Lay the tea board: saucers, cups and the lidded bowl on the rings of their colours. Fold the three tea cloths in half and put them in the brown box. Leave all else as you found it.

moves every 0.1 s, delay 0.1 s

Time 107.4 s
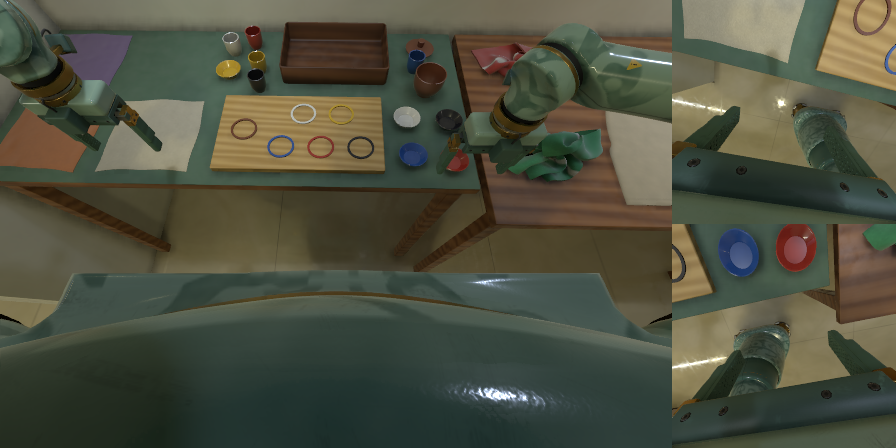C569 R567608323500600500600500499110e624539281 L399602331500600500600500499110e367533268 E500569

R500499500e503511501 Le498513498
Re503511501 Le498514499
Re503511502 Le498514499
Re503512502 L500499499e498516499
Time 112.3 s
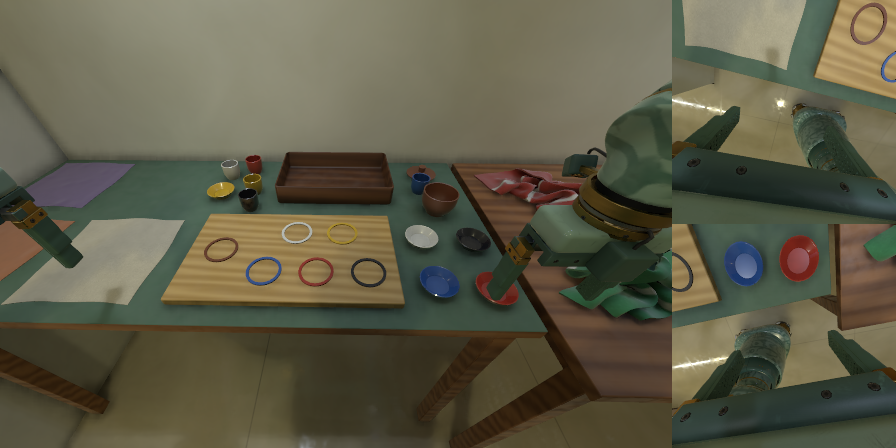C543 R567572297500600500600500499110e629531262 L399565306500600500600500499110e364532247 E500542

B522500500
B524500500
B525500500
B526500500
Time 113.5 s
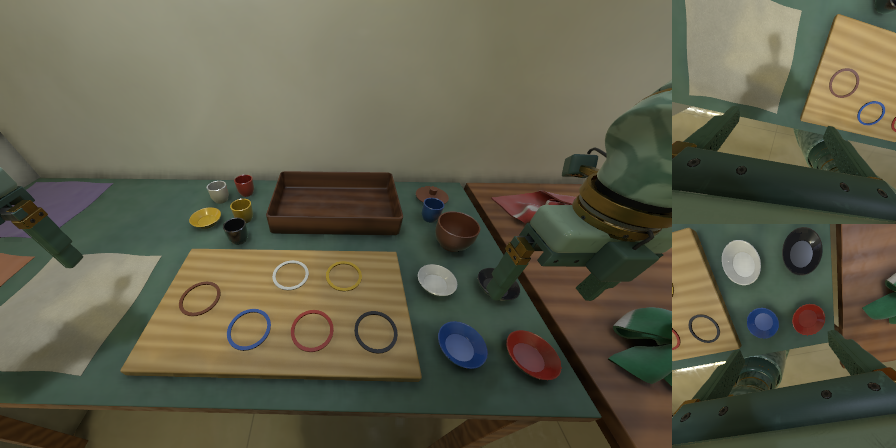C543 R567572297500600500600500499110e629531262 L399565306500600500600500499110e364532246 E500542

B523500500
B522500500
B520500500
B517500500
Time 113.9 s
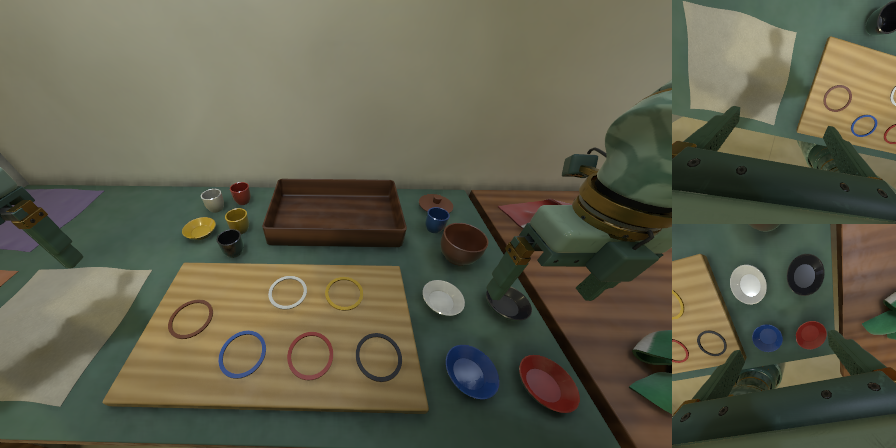C543 R567572297500600500600500499110e629531262 L399565306500600500600500499110e364532247 E500542

B514500500
B512500500
B509500500
B506500500
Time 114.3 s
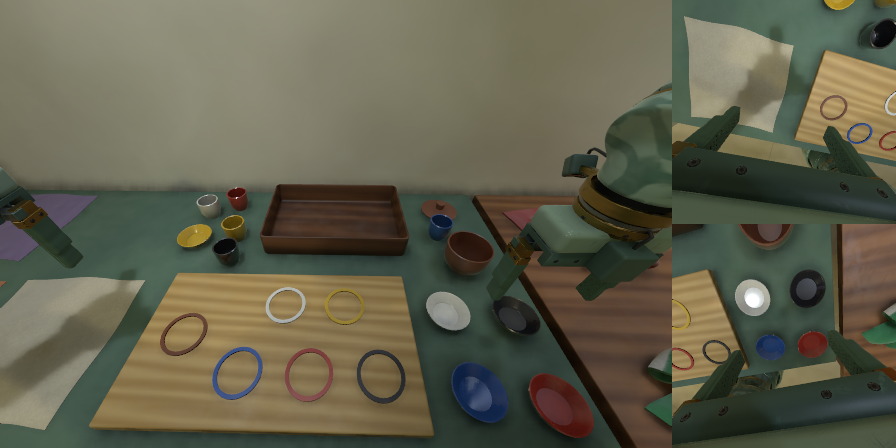C543 R567572297500600500600500499110e629531262 L399565306500600500600500499110e364532246 E500542

B503500500
R500499499
hold
hold
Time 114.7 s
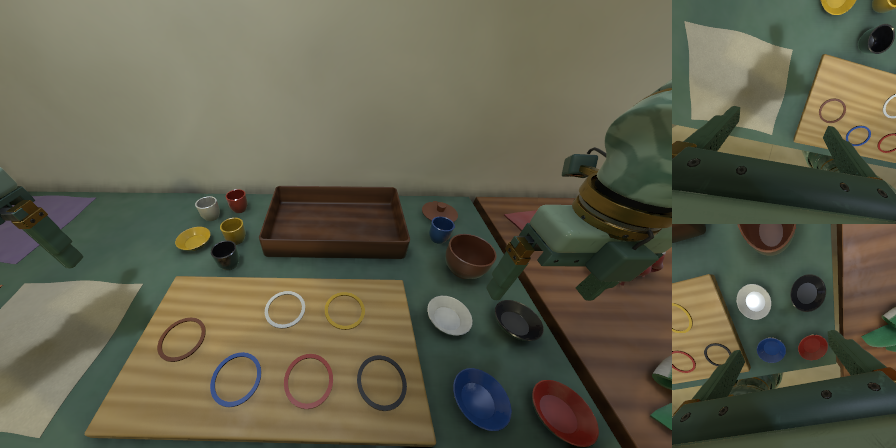C543 R567572297500600500600500499110e629531262 L399565306500600500600500499110e364532246 E500542

E500504
E500521
E500544
E500558
E500551
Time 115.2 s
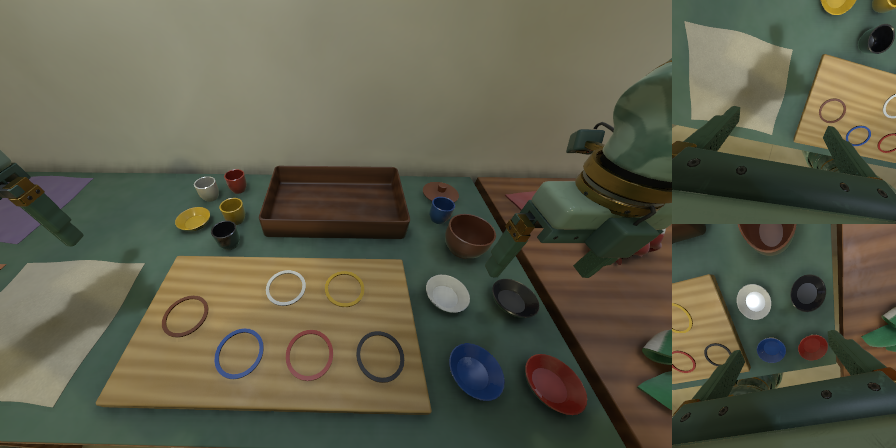C548 R567570299500600500600500499110e629529264 L399563307500600500600500499110e364530248 E500548

hold
hold
hold
hold
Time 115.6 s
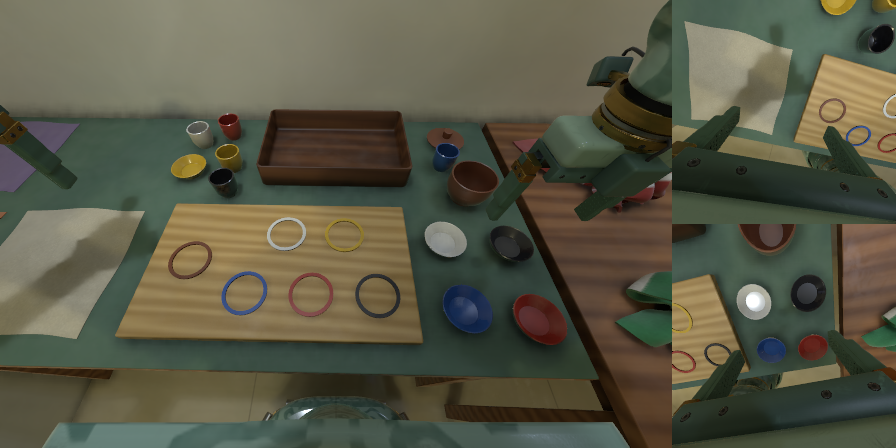C557 R567567301500600500600500499110e629527266 L399561309500600500600500499110e364527250 E500556

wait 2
R499501500 L500500501
R496506502 L502502508500502500500
R493514506500500500494 L505506516500505500496
R489522510 L508510525500507500500
R486527512500500500496 L510512532500509500495
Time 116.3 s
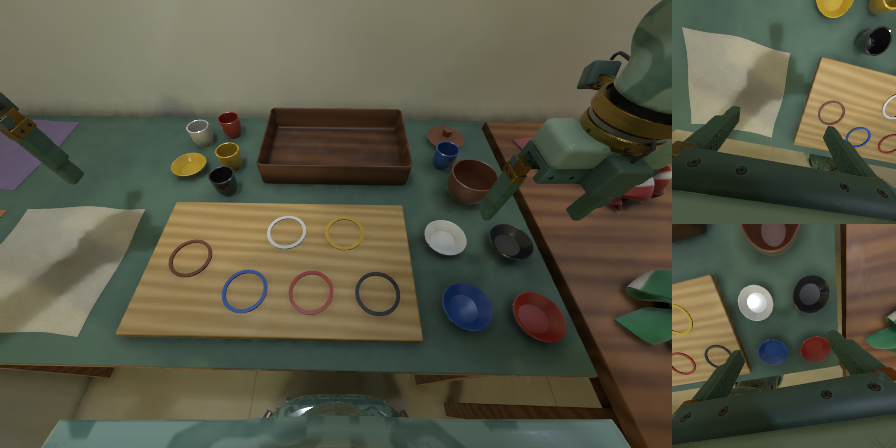C557 R565570302500600500600500499104e628528268 L400562312500600500600500496108e365527253 E500556

R484530512 L511514539500511500500
R484531513500500500497 L513515543501512500497
R485529512 L513516545501512500500
R486526511 L513517545501512500497
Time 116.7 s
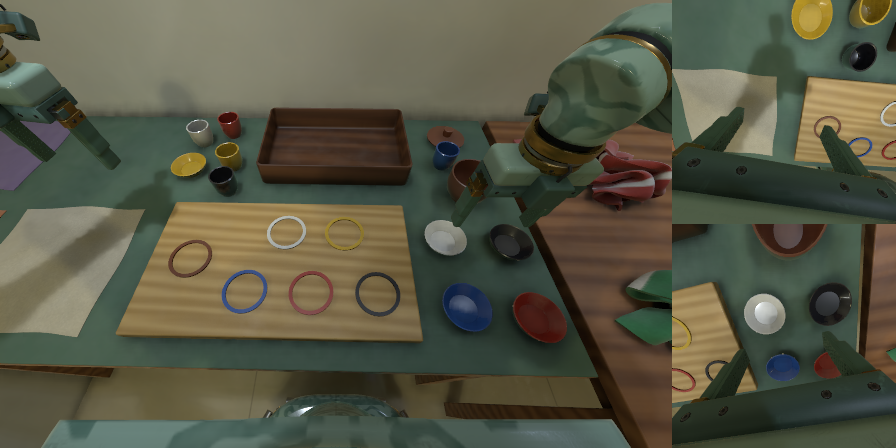C557 R560580307500600500600500499097e623533275 L404567325500600499599500484100e370528266 E500556

R488521509 L513517546501512500500
R491518507501500500497 L514517545502512500500
R493514506 L512518540502512501500
R494510504 L510520534501510501497
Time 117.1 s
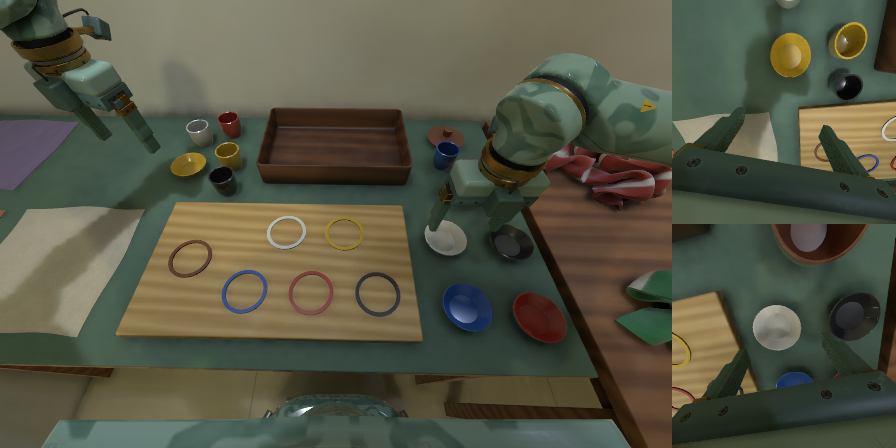C557 R554591311500600499600500499094e619538280 L409574344501600499594499467097e381532282 E500556

R497505502 L507523527501508500500
L506524521501506500500
L504522516502505500500
R500499499 L503519512502504500500
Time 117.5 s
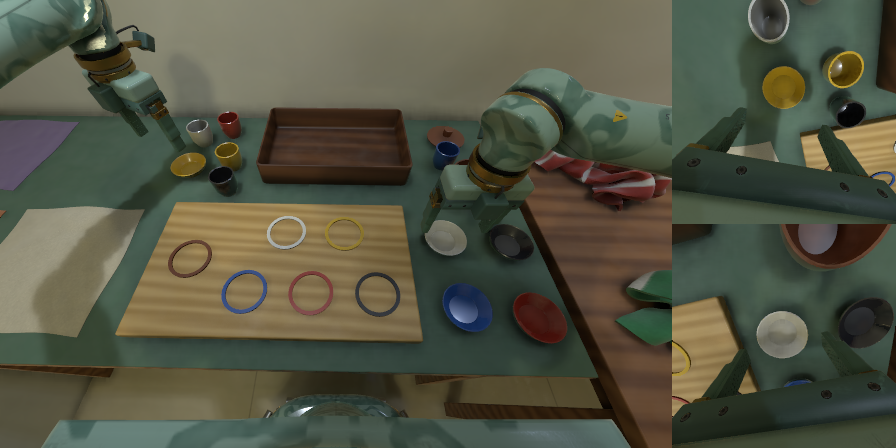C557 R553595313500600500600500499094e618539282 L413583357500600499589499455094e391537291 E500556

L502515509501503500500
L501512506
L501506503501501500500
hold
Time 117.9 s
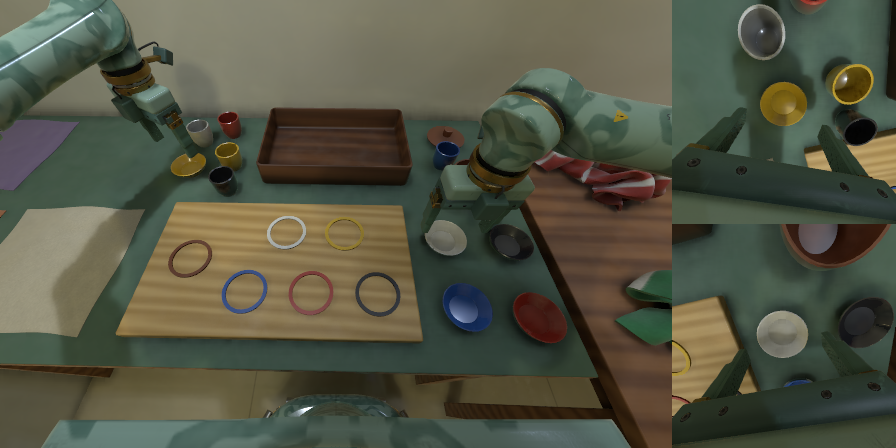C557 R553594313500600500600500499094e618539282 L415591363501600499586499450094e395541294 E500556

hold
hold
hold
R500508500 L500507500
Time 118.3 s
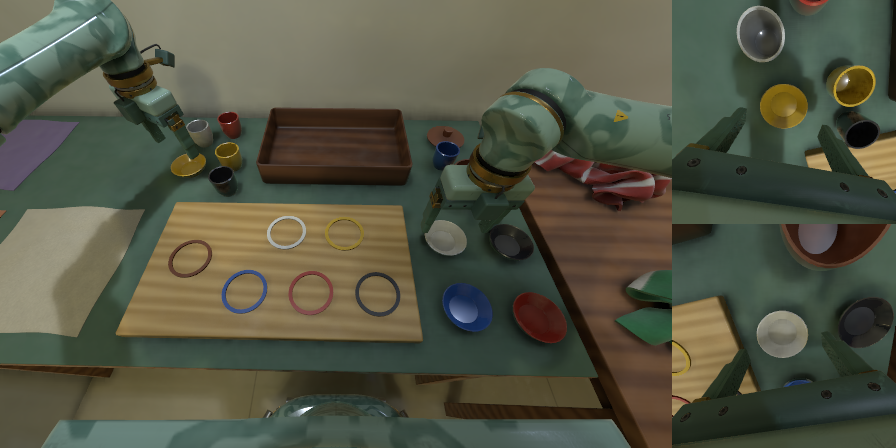C557 R553594313500600500600500499094e618539282 L415592363500600500586500449094e394541293 E500556

R499517500 L500515501
R499522500 L500521501
R499521501 L500522501500500501500
R500518500500500501500 L501521500
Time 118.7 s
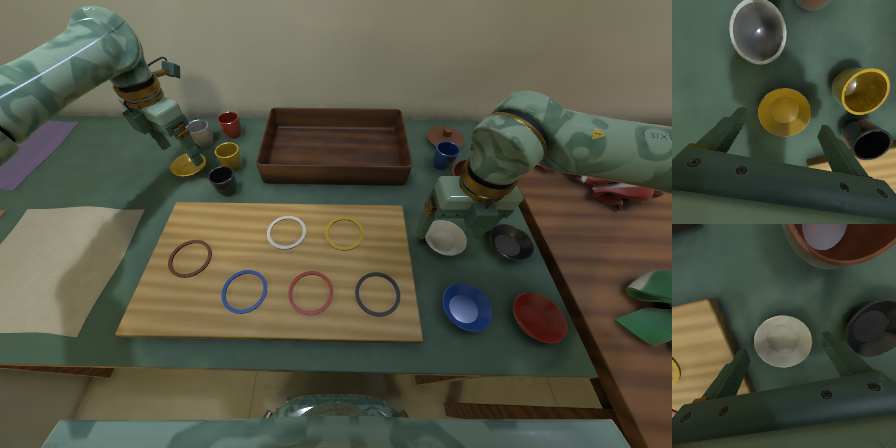C557 R552601313500600500600500499094e617542282 L415599363500600500586500449094e395544293 E500556

R500513500 L501519500
R500507499 L500515500
L500511500
R500500499
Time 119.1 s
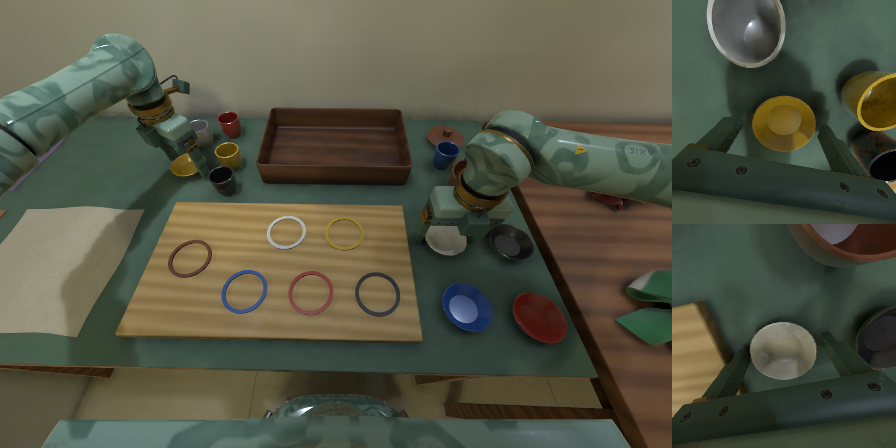C557 R552606314499600500600501499094e617545282 L415606364500600500586500449094e397548294 E500556

L500501499
hold
R500499500500500500496 L500500499500500500496
hold
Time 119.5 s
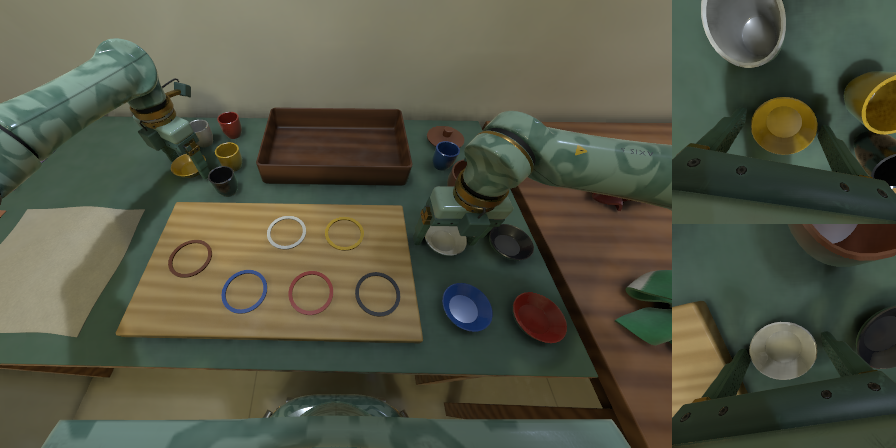C557 R552606314499600500600501499093e617545282 L415607364500600500586500449094e397548294 E500556

R500499499500500500496 L500499500
L500499500500500500496
R500500499500500500496
R500500500 L500499499500500500496
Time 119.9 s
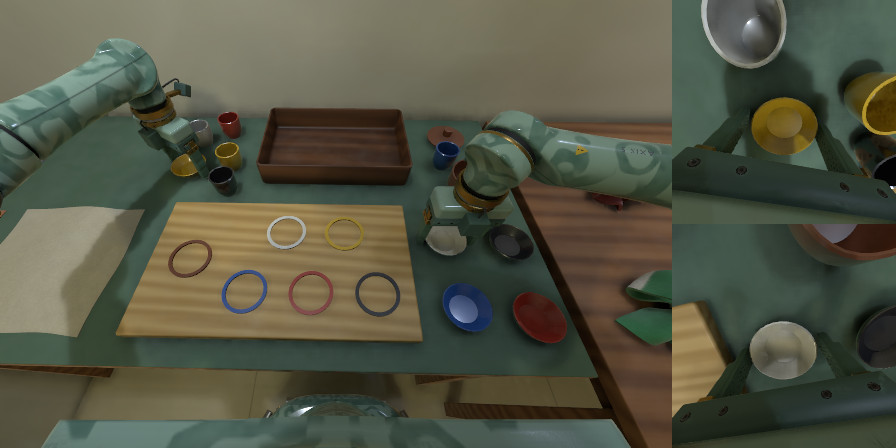C557 R552606314499600500600501499086e617545281 L415607364500600500586500449086e397548294 E500556

R500500500500500500496
L500499499500500500496
R500499499500500500496
L500499500500500500496
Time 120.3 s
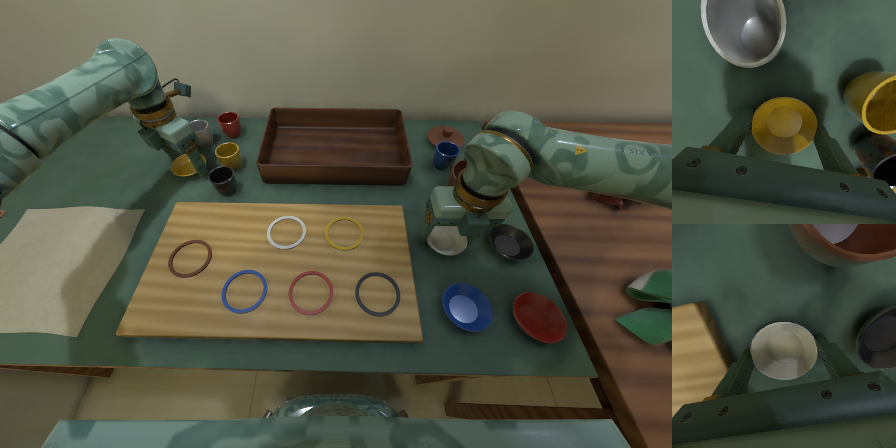C557 R552606314499600500600501499077e617545282 L415607364500600500586500449078e397548294 E500556

R500499500500500500496
L500499500500500500496
hold
L500499499500500500496
hold
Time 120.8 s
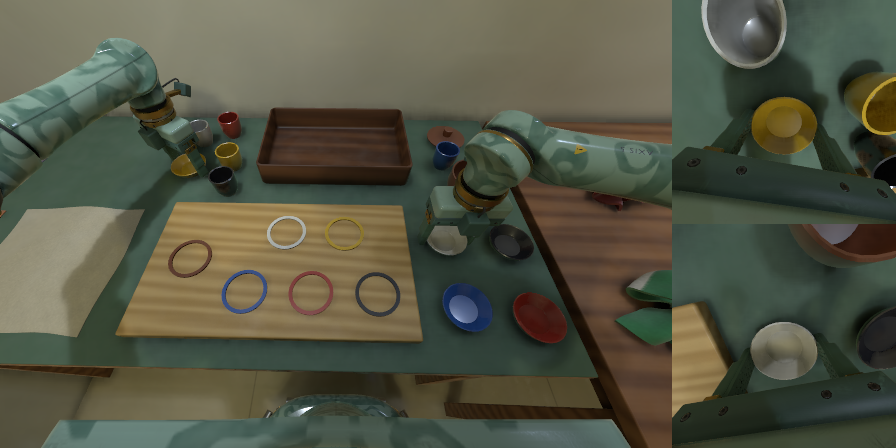C557 R552606314499600500600501499077e617545282 L415607364500600500586500449076e397548294 E500556

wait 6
R500491499
R500481499
R499471500
R496467500
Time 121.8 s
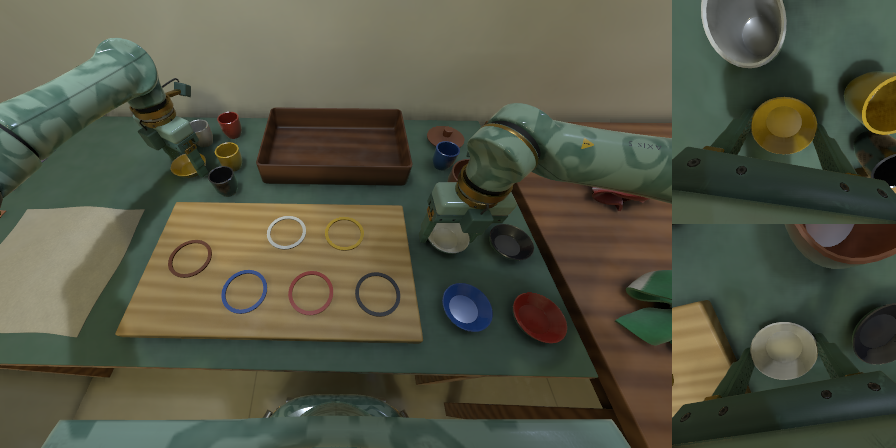C557 R552603314499600500600501499077e617543282 L415607364500600500586500449076e397548294 E500556

R488469500
R478476500500498500500
R467486501500496500500
R459493501500496500500
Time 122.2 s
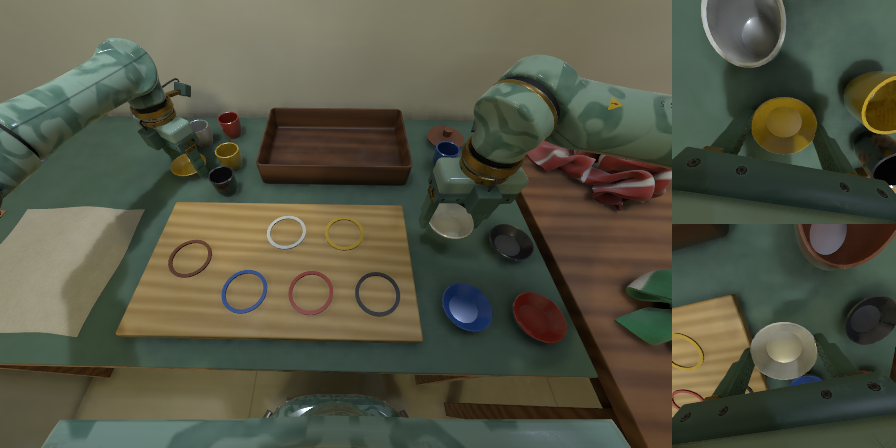C557 R549592314500600500600500499077e614537285 L415607364500600500586500449076e397548294 E500556

R454498500500496500500
R453499500500495500500e460505526
R453500500500495500500
R453500500500495501500
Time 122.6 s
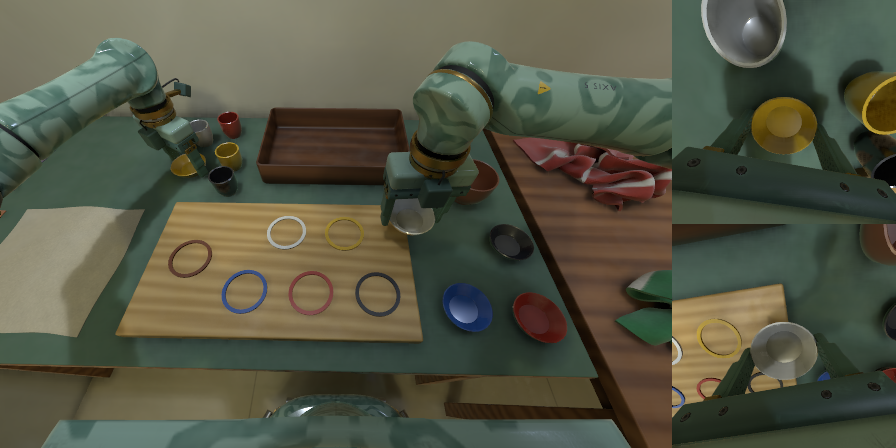C557 R530589314501600500600499507077e600537297 L415607364500600500586500449076e397548294 E500556

R453499500501495501500
R453499500501495501500
R453499500501495500500
R453500500500496500500
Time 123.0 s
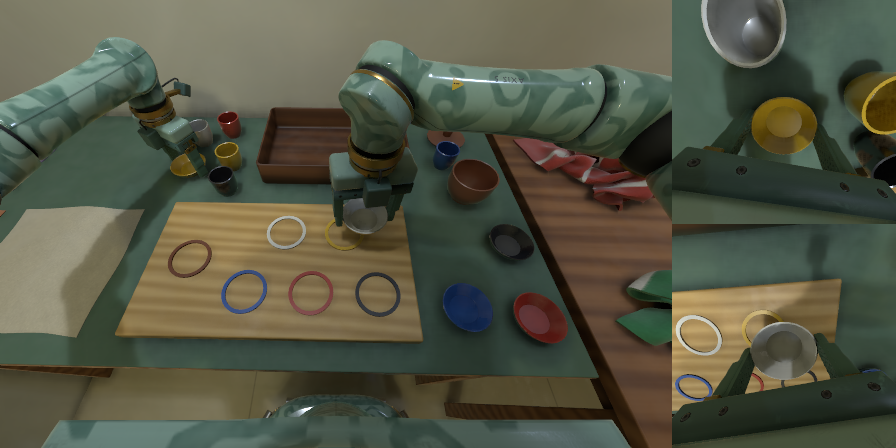C557 R510589314501600500599500514077e582537304 L415607363500600500586500449076e397548294 E500556

R455499500500496501500e458502505
R458499501501496501500e460503503
R462499501501496501500
R466500501501496500500
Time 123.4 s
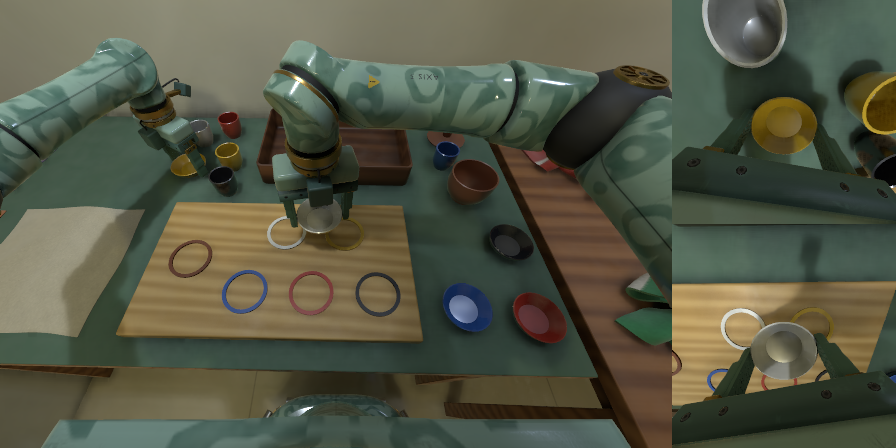C557 R494589315501600499598499519077e563537307 L415607364500600500586500449076e397548294 E500556

R472499501
R478500500501498501500
R486503500500498501500
R494506500
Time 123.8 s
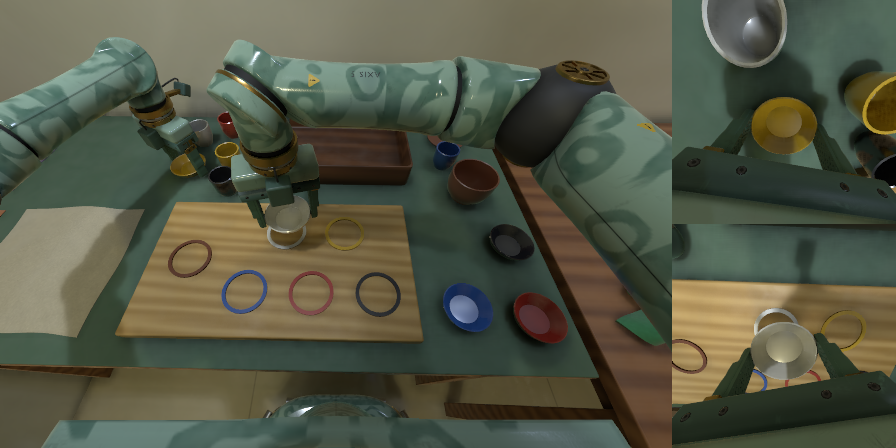C557 R479589315501600500597499524077e551536307 L415607363500600500586500449076e397548294 E500556

R498505500
hold
hold
hold
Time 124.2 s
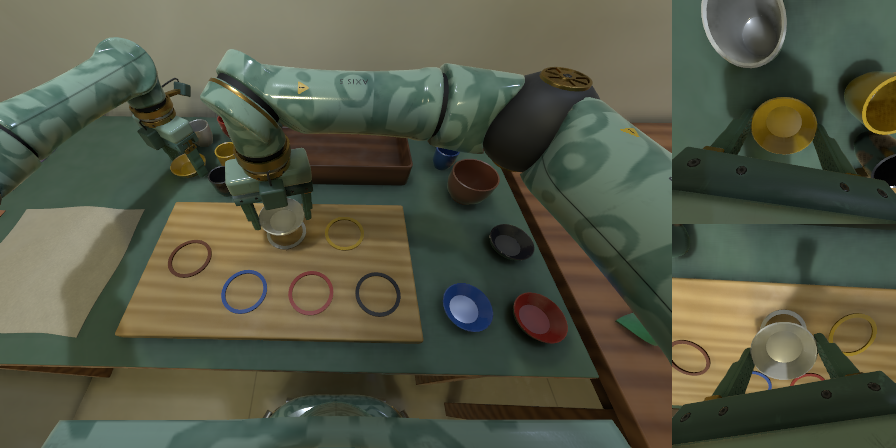C557 R477591315500600500597500525077e549537306 L415607363500600500586500449076e397548294 E500556

hold
R501499499
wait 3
R500500499
R500502499
R500504500
R500505500
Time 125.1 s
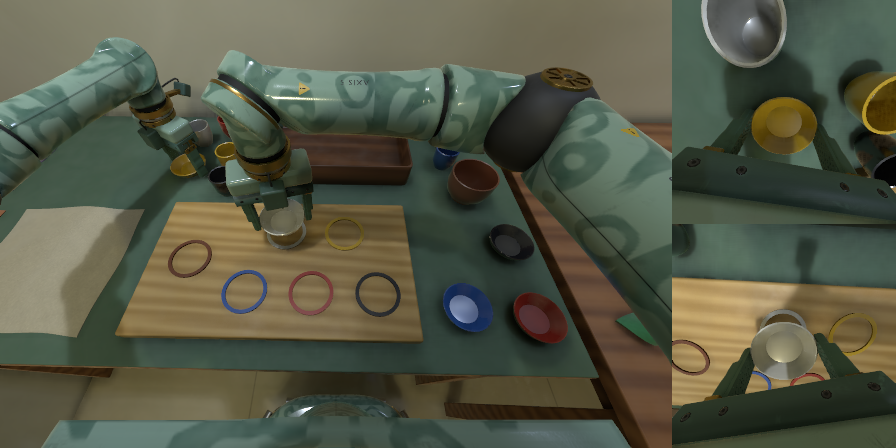C557 R477591315500600500597500525077e549538306 L415607363500600500586500449076e397548294 E500556

R500505500
R500504500
R500504500
R500504500
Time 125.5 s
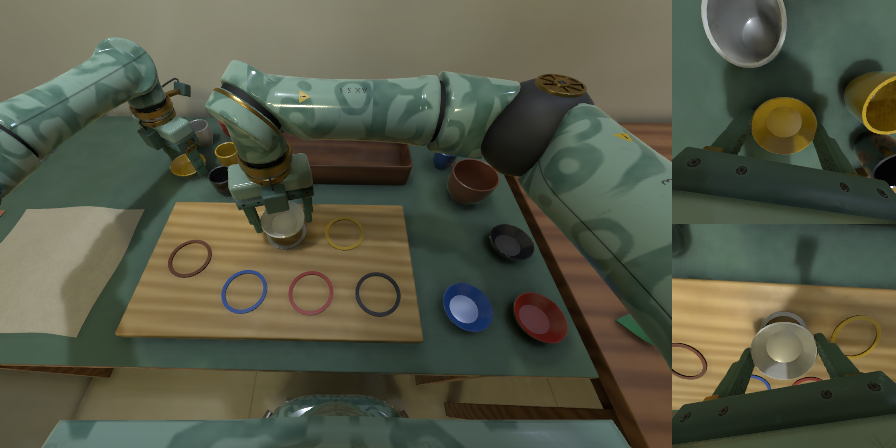C557 R477594316500600500597500525077e549539306 L415607363500600500586500449076e397548294 E500556

R500505500
R500505500
R500505500
R500504500
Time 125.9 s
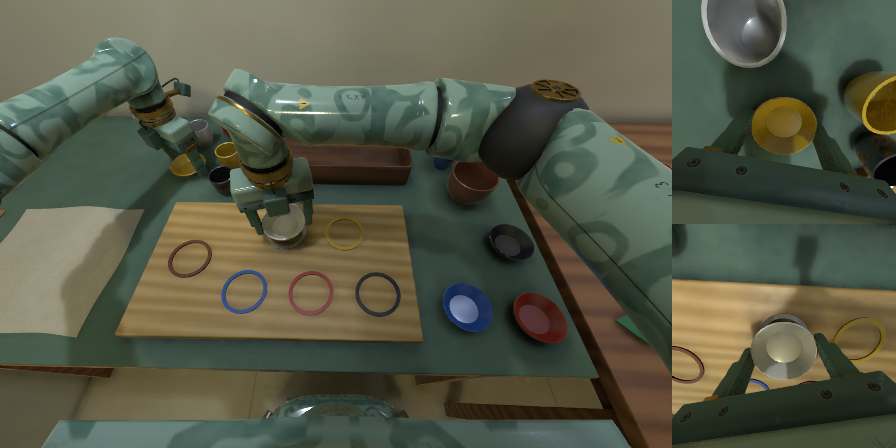C557 R477596316500600500597500525077e549540306 L415607363500600500586500449076e397548294 E500556

R500504499
R500504499
R501505499
R501505500
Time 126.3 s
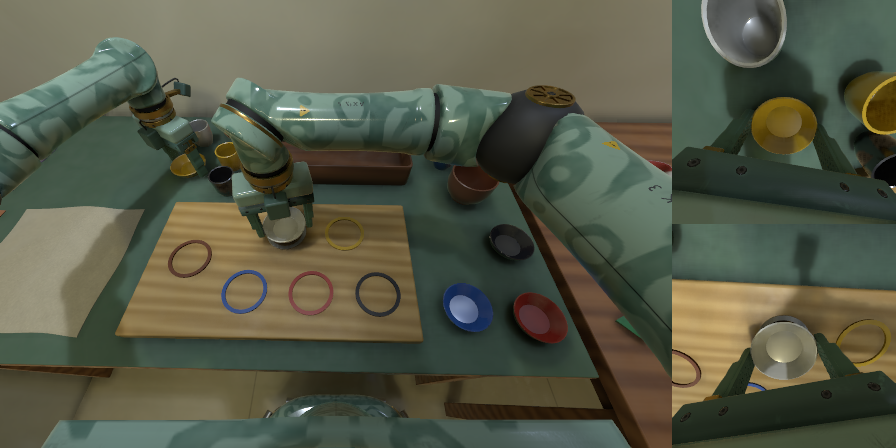C557 R477598316500600500597500525077e549541306 L415607363500600500586500449076e397548294 E500556

R500504500
hold
R500501499
R500501499
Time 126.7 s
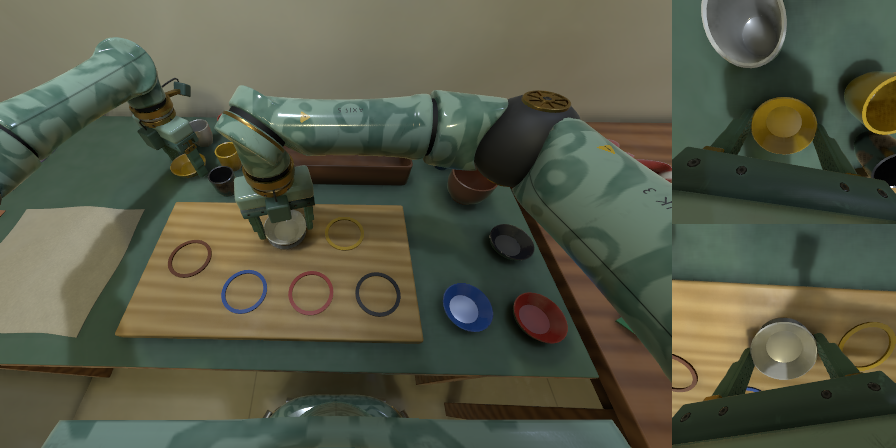C557 R477600316500600500597500525077e549542306 L415607363500600500586500449076e397548294 E500556

R501502499
hold
R500501499
R500501499
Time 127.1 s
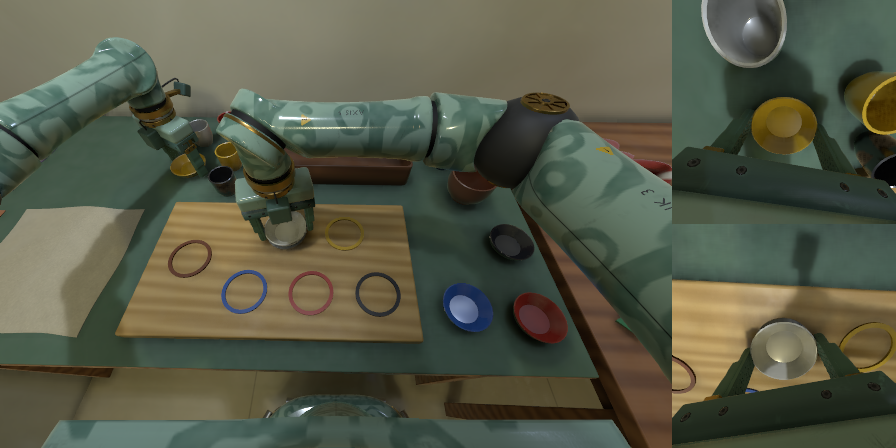C557 R477601316500600500597500525077e549543306 L415607363500600500586500449076e397548294 E500556

R500501499
R500499499
R500499500
hold
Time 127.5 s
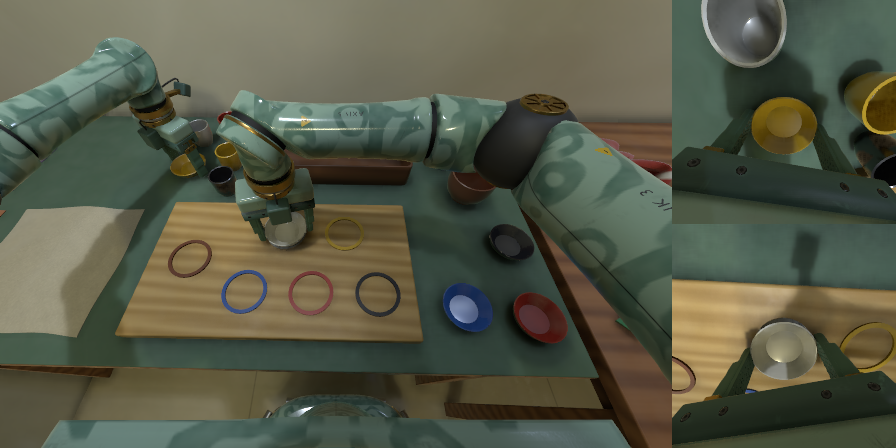C557 R477601316500600500597500525077e549543306 L415607363500600500586500449076e397548294 E500556

hold
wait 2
R500500499500500500517
hold
hold
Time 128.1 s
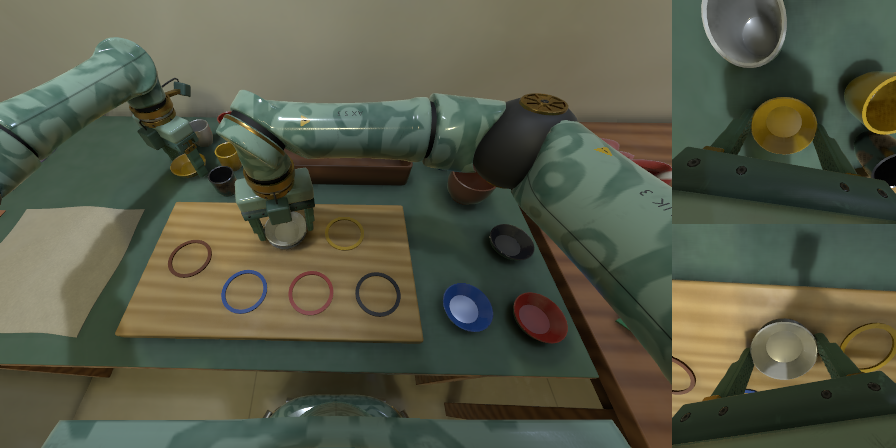C557 R477601316500600500597500525092e549543306 L415607363500600500586500449076e397548294 E500556

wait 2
R501492500 L500492499
R501483500 L500483499
R503475499 L500471499
R507472499 L500463499
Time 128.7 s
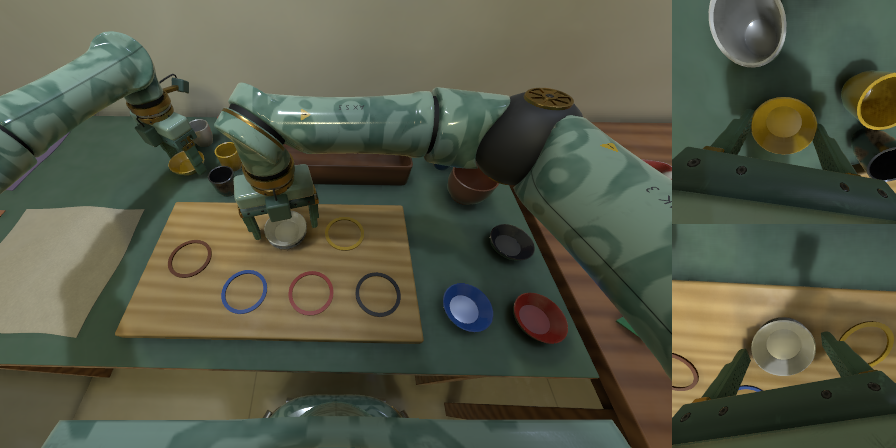C557 R477598316500600500597500525094e549541306 L415604363500600500586500449076e396547294 E500556

R520477499500501500500 L504460498
R535487499500503500500 L509462495
R546495498500504500500e546501501 L519471490
R550498497500504500500e550503498 L530482484
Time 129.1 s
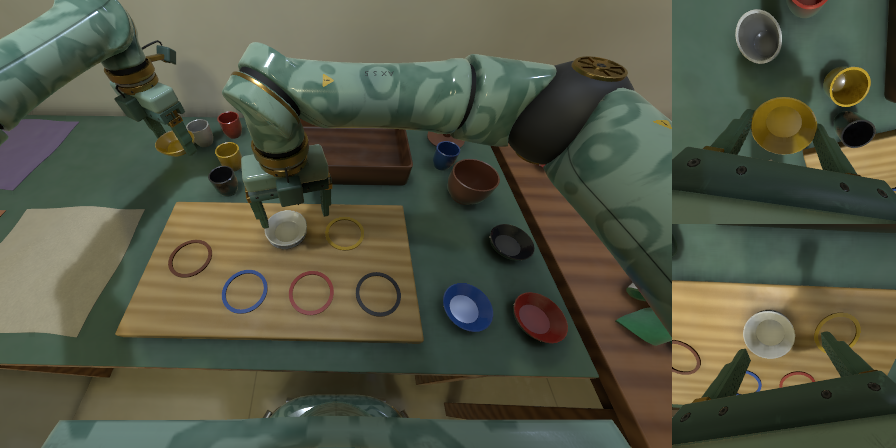C557 R485589316500600500597500523094e557535307 L417589363500600500586500449076e395540294 E500556

R552500496500504500500e551502495 L538492479
R552500497500503499500e550500492 L541497477
R552500497499503499500e549500488 L544500476
R552500498499504499500e549499484 L545500476
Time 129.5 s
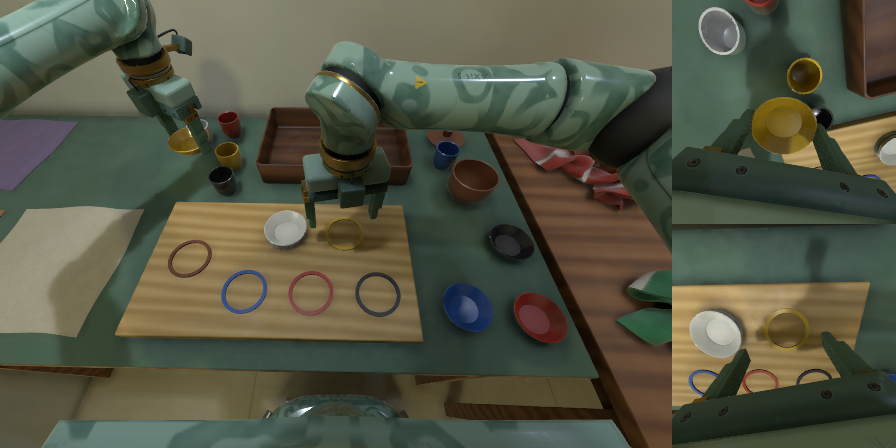C557 R506589314500600501598500518094e578536305 L430584355499600500586501449076e394537293 E500556

R553500497500504500500e548499481 L545499476
R553500497500504499500e547499478 L545499476
R553500498500504499500 L545500476
R552499498500503499500 L545500476500500499500
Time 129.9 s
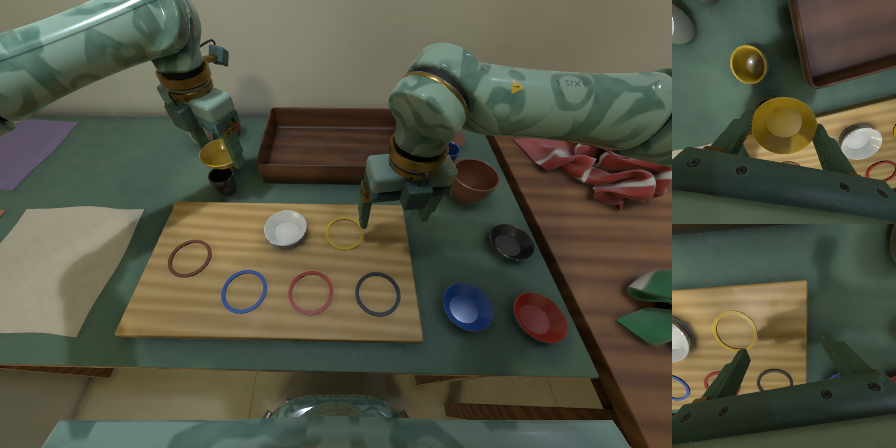C557 R525589314499600501599500513094e598536297 L446584347499600500586501449076e397536296 E500556

R552500497500503500500 L544500475
R552500497499504500500 L544499475
R553500497499504499500 L544499476
R552499498500504499500 L545499476
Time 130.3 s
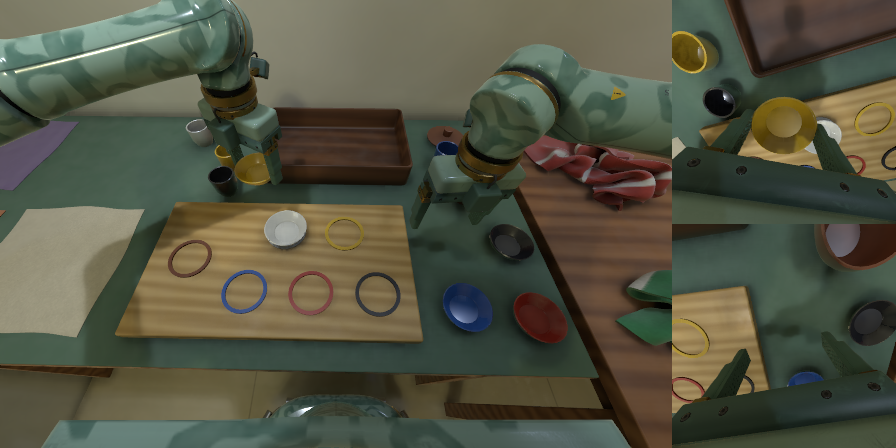C557 R549589313499600500600501507094e616535284 L467584335499600500586501450076e404534300 E500556

R550500498500503499500 L544499476
R547500497500503499500 L544499476
R542499497500503499500 L543499477
R537499498500503499500 L542500477
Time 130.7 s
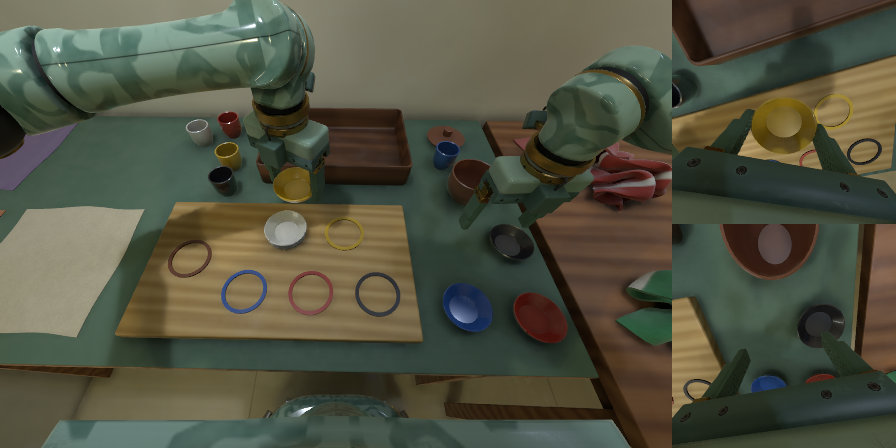C557 R569589312500600500600500503094e628534268 L485584326499600500586501450076e416531304 E500556

R529503499500502499500 L537501479e530501506
R519508499 L531503483
R510511499500501500500 L521508489
R503512499 L511514494
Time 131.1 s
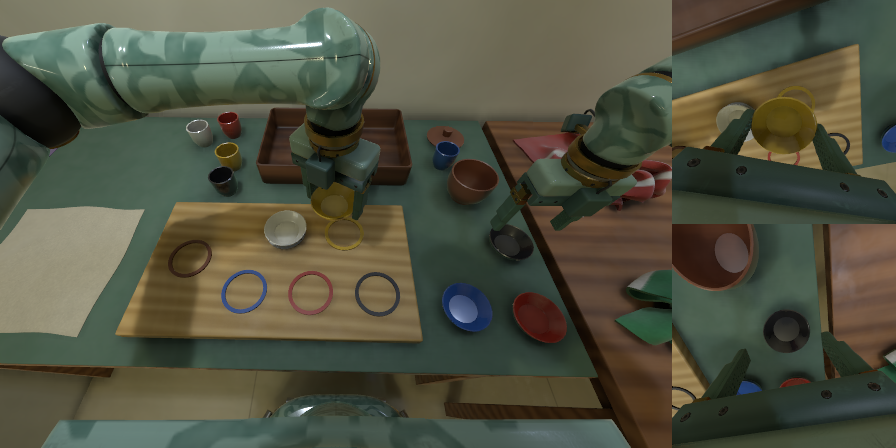C557 R581591311500600500600500500094e632534259 L501585317499600500586501449076e429530307 E500556

R500508499 L504516497
L500514498
L500509499
hold
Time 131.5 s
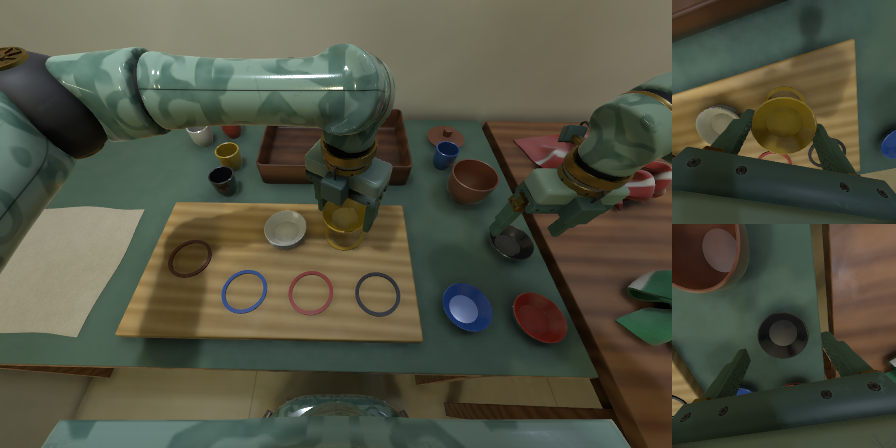C557 R582594311500600500600500499094e633535259 L504591315500600500586500449076e432534307 E500556

L500500500
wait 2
L500501499
L500503500
L500505500
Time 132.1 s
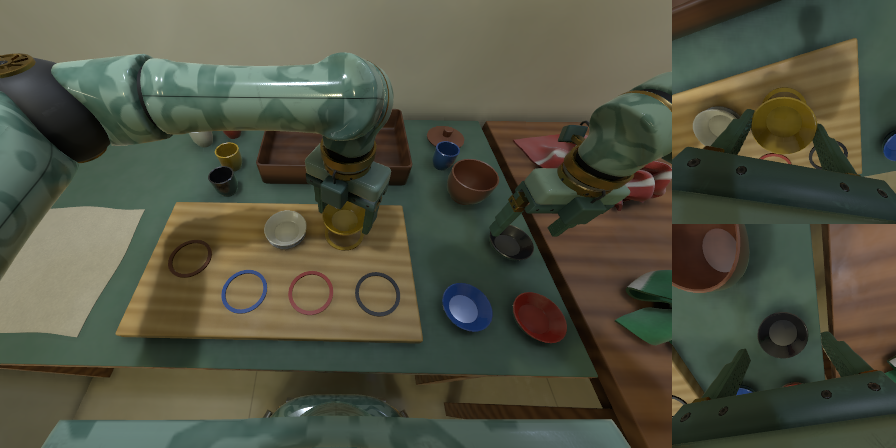C557 R582594311500600500600500499094e633535259 L504592316500600500586500449076e432535308 E500556

L500505499
L500505499
L500504500
L500504500
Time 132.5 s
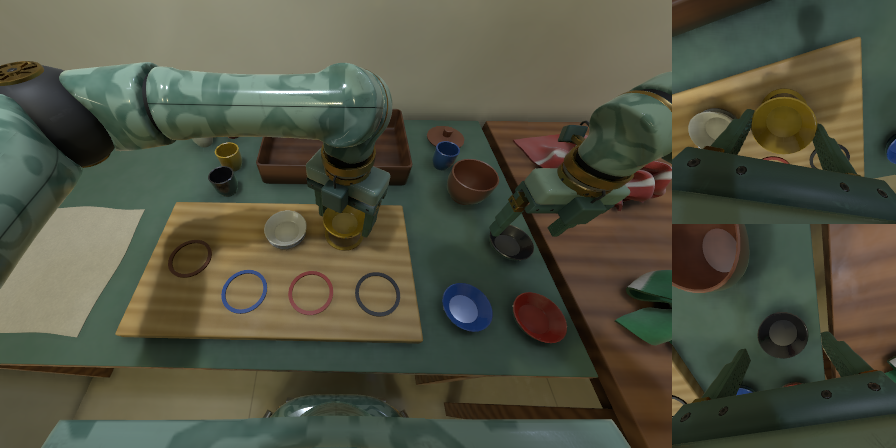C557 R582594311500600500600500499094e633535259 L504595316500600500586500449076e432537307 E500556

L500505499
L499505499
L500505499
L500505500
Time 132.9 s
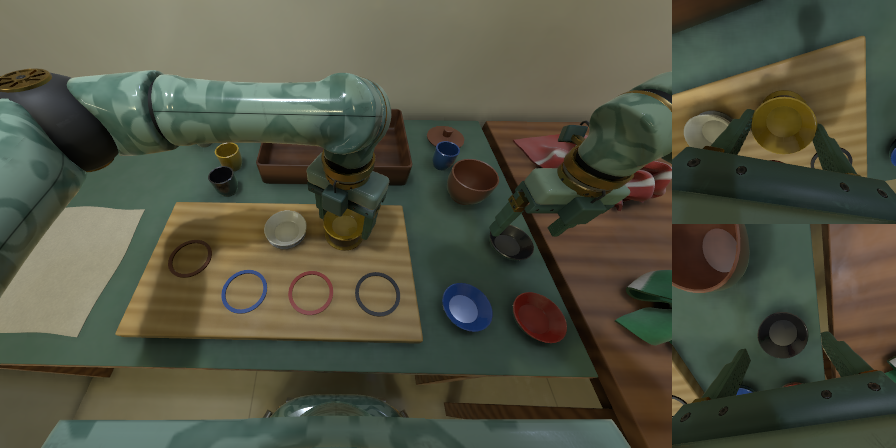C557 R582594311500600500600500499094e633535259 L504596316500600500586500449076e432538307 E500556

L500505500
L500504500
L500504499
L500505499
